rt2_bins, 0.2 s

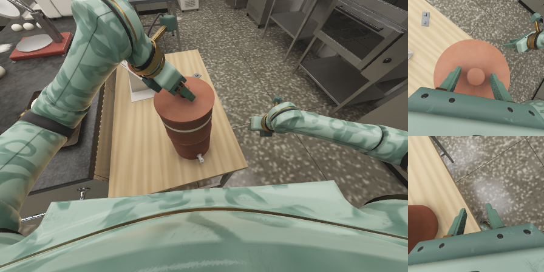R 406 -256 143, 42 -2 -91, -12 -99 -4, 44. L 418 33 365, 29 -41 -87, -80 -60 1, 65. Base. Camera 103 -5 649, 48 -3 -88, -7 -100 0

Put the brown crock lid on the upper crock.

0 128 128 128 128 128 128 153 124 134 140 128 128 128 104 128 128 128
